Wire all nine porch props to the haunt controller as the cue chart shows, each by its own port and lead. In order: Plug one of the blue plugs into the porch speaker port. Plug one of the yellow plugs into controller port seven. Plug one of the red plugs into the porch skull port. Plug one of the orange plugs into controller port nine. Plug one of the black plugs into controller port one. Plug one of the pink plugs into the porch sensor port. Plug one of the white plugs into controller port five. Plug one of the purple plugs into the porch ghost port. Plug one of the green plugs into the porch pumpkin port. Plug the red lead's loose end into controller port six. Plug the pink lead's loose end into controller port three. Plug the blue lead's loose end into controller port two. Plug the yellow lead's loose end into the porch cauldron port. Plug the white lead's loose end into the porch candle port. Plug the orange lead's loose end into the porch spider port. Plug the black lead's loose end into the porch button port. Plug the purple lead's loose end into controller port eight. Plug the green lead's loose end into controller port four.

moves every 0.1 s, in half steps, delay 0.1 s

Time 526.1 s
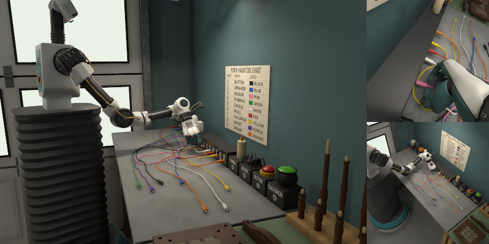C511 R514602591522595521523515404009t516530606i518565608m507543573r490540562l479539558e422562579

R445480486r500500502
R458484488r500500502
R475490494r500500502
hold
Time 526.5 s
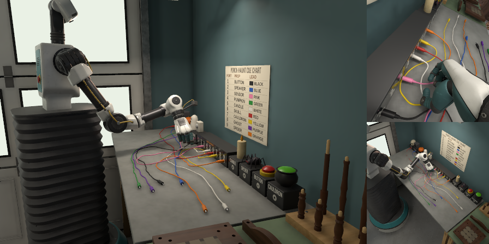C511 R504598588522595521523515404009t517530606i518564608m507543574r490540565l478539560e415567575

hold
hold
hold
R517500506500498500500
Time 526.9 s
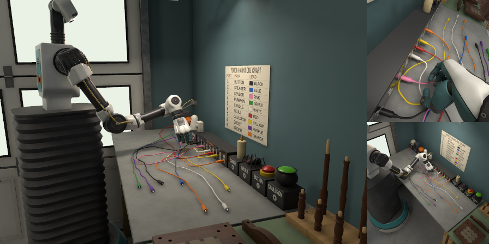C511 R504598588522595521523515404009t517530606i518564608m507543574r490540566l478539560e414567574

R538506512499494503500
R552510518499492503500
R551514516499492503500
R538516512500494500500
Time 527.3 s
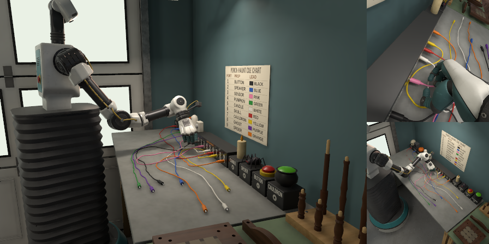C511 R511600590519596521527515405009t517530606i518564608m507543574r490540566l478539560e419564577

R523520507
R509520504
R504520502
R499512503
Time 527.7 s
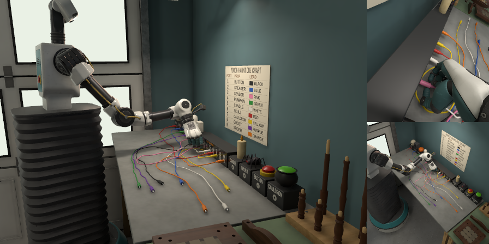C511 R516605591519596521528515405009t517530606i518564608m507543574r490540566l478539560e423561579

hold
hold
R497496499
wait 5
Rt500505500i501495500
R500496500
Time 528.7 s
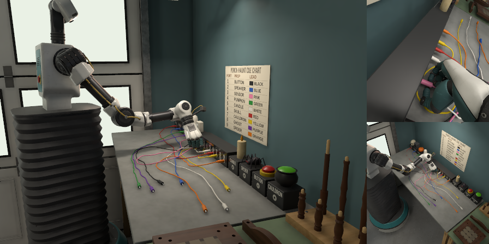C511 R516606591519596521528515405009t517530606i518564608m507543574r490540566l478539560e423561580

Ri500495500
Ri500495500
Rt500501500i500499500
Rt501501498i501496497
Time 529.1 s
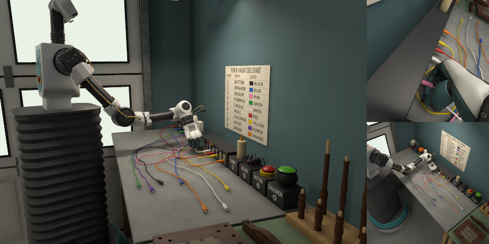C511 R516606591519596521528515405002t517534606i518559609m507543574r490540566l478539560e423560580

Rt502511493i503487491m500500498r500500498l501500498
Rt503520487i505479485m500500497r500500497
R498494501500502500500t503522486i505479485m500500497r500500497l501500497
R502492503500508500500t503523486i505478485m500500497r500500497
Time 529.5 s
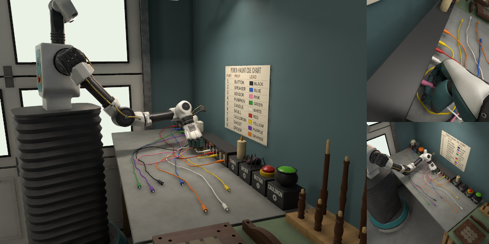C511 R516606591519596521528516405000t518536604i519556606m507543572r490540564l479539558e423560580

R503492505500512500500m500500497r500500497l500500498
R507492508499512498500m500500497r500500497l500500498
R510492508499512498500m500500497r500500497l500500498
R511492507500510500500
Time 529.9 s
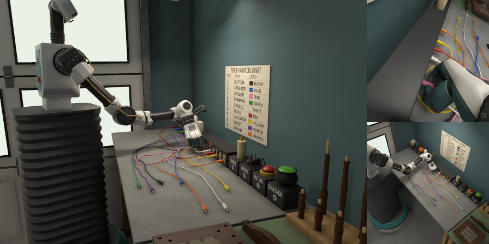C511 R517606591519596520523516404000t517537605i519557607m507543568r490540561l479539556e425559581

R514490508502508499500i506477483m500500497r500501497l500501498
R517490509
R518488510
R518486510m500501498r499501499l500501498
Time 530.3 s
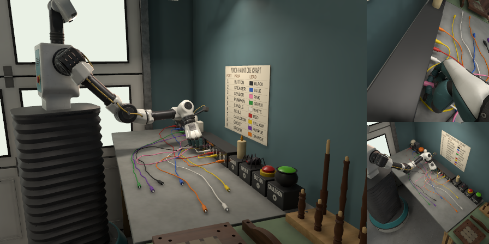C511 R517606592521596519516516403000t515538604i519557607m507544564r490541557l479540553e426557583

R516486511
R515488514
R515490514m500501500r500502499l500501500
R516492511
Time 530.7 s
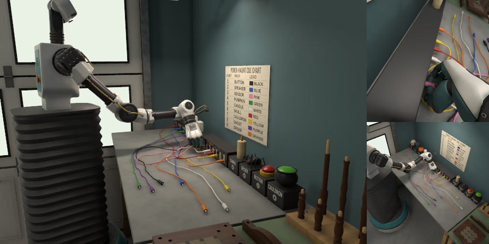C511 R518606592521596519516515403000t513538604i518557608m507544563r490542557l478541551e427556584

R517492509
R519490505
R520488507
R520488509
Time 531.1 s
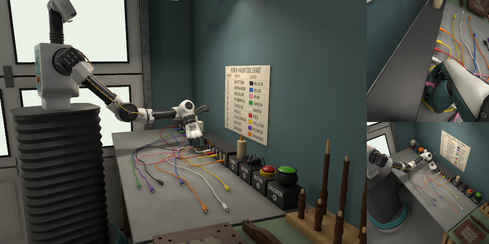C511 R518606592521596519516516403000t513538604i518557608m507545563r490543556l478542551e427556584

R519488512
hold
hold
R511490507501494497500t505511494i503487492
R506492506501488497500t501500500i500499500
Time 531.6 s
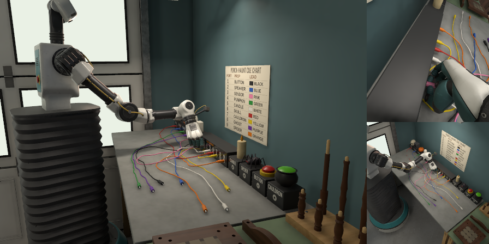C511 R518606592521596519516515403000t512538604i518557608m507545563r490543556l478542551e427555584

R501494502499486498500t500498500i500501500
R497496499500488500500t500496501i500503499
R492498498t501493502i499505499m500499503r500499502l500499501
R489496497498494501500t504492502i500505499m500499506r500500504l501498505
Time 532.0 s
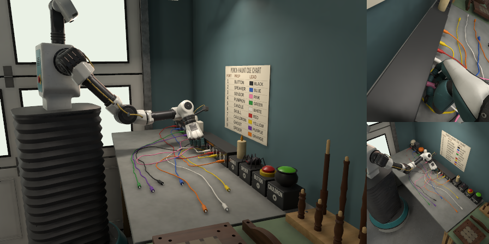C511 R519606592521596520523516404002t512536604i518560608m507545563r490543556l478542551e426558582

R486484497t505497501i500503500m500500506r500499504l500499503
R484474496500498500500m499500506r500497504l501498503
R477468493i500499500m499499505r500498504l501498503
R469470491m500499504r500499505
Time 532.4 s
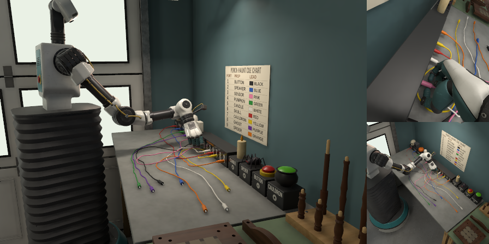C511 R516603592520596521525515405010t517530606i518565608m506544571r490540561l478539555e424560580

R455472487m500500502
R444476485m500500501l500500502
R445480486r500500501
R459484490
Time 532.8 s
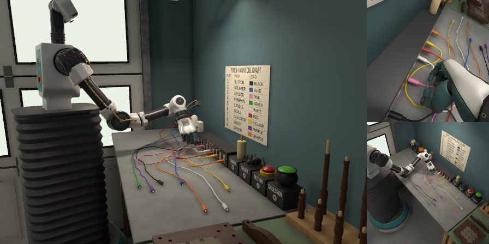C511 R509599589520596521525515405009t517530606i518564608m506544574r490540565l479538558e418565576

R476490496l500501501
hold
hold
hold
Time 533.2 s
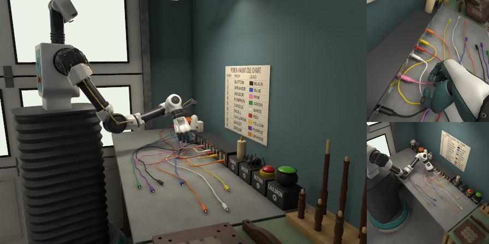C511 R504597588520596521525516405008t517530606i518564608m506543574r490540566l478539560e414567574

R517502506
R537508511500498500500
R553512515500496500500
R553514515500494500500
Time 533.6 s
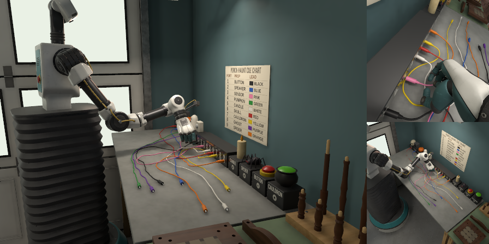C511 R508599589519596521526516405008t517530606i518564608m506543574r490540566l478539560e417565576

R539516511
R523520507
R509522504
R502522503
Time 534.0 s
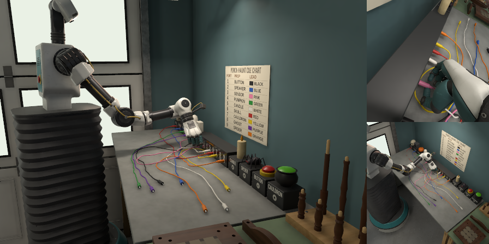C511 R516603591518596521528516405008t517530606i518564608m506543574r490540566l478539560e423561579

R499512503
R498502501
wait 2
Rt500504500i500495500
hold
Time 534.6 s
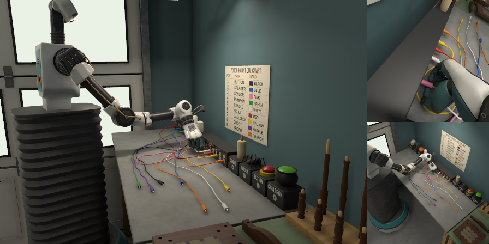C511 R516606591519596521528516405008t517530606i518564608m506543574r490540566l478539560e423560580

Ri500495500
Rt501502500i501495500
Ri501495500
Rt501501499i501496498
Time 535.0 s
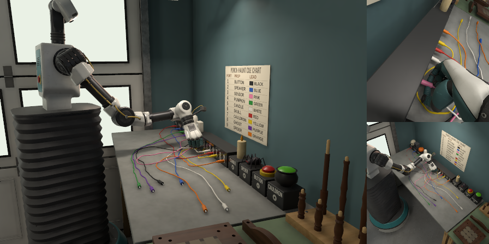C511 R516606591519596521528516405002t517534606i518559608m506543574r490540566l478539560e423560580

Rt501512493i502488491m500500498r500500498l501500498
Rt502521487i504481485m500500497r500500497
R499496503500502500500t503523485i505479484m500500497r500500497l501500497
R503492505499508498500t503523485i505478485m500500497r500500497
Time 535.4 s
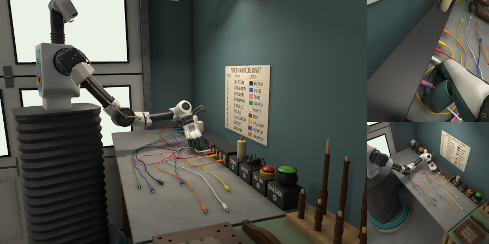C511 R516606591519596521528516405000t518535605i519556607m506543573r490540565l479539559e423560579

R506492506499514498500m500500497r500500497l501500498
R510490508499514498500t504522486m500500497r500500497l500500498
R511492507500512500500i505477484m500500497r500500497l500500498
R514490508502510499500
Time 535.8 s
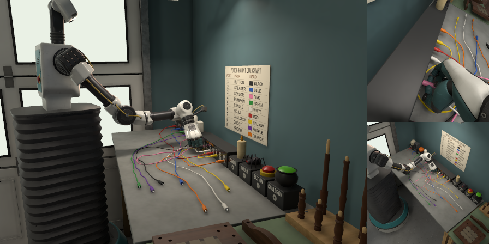C511 R517606591520596520522515404000t516537604i519557607m506543569r490540561l479539556e425558582

R517490509i506477483m500500497r500501497l500501498
R521490511
R521488511
R521486511m500501498r499501499l500501498
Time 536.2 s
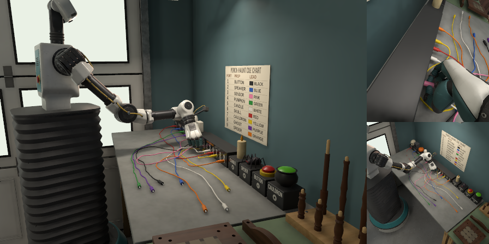C511 R517606592521596519516515403000t514538604i518557607m506543565r490540558l479540553e427556583

R519486512
R518486515
R518490515m500501500r500502499
R519492512
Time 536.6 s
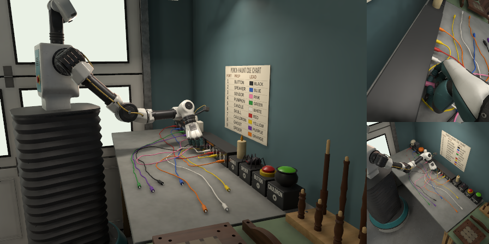C511 R518606592521596519516515402000t513538603i518557608m506544563r490542557l478541551e427556584

R520492509
R523490507
R523488507
R522488510
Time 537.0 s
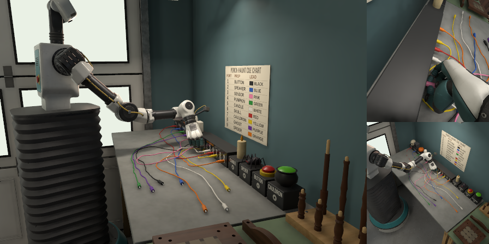C511 R518606592521596519516515403000t512539603i518557608m506545563r490543556l478541551e427555584

R521488511
hold
R519488512
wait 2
R514490508501494497500t505511495i503487493
R508492505501488497500t499500500i500499500
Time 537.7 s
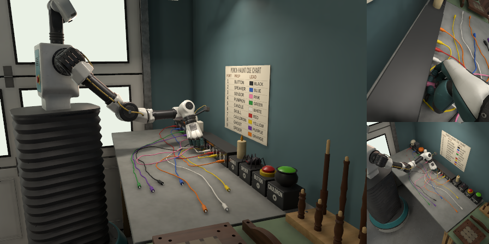C511 R518606592521596519516515403000t512539603i518557608m506545563r490543556l478541551e428555584

R501494502500486500500t500498500i500501500
R496496500498488501500t501496500i500503499
R492498498498492501500t503493501i500505499m500499503r500499502l500499501
R489496497t505492502i500505499m500499507r500497503l501498505
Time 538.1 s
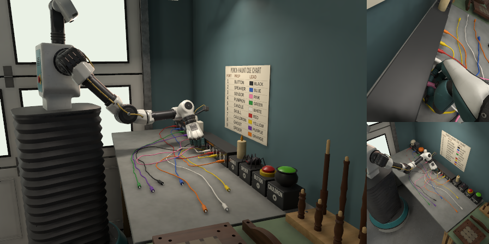C511 R519606593520596520524515404003t511535603i518561608m506545563r490543556l478541551e426557582

R485484495500498500500t505496502m500498507r500498506l500499504
R483472494i499500500m500500506r500499504l500499503
R477468493t502501501i500499500m500500504l500500502
R469470491i500499500m500500503r500500502
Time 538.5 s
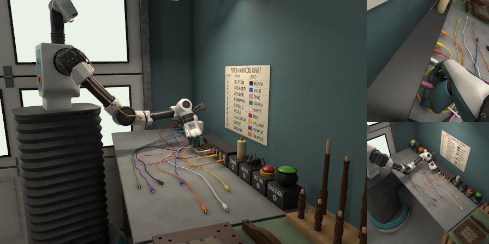C511 R516603592520596520525515404010t517529606i517565608m506544571r490540561l478539555e424559581

R455474487r500500502l501500502
R444476485m500500501r500500502
R445480486r500500502l500500502
R459484490r500500502l500500502
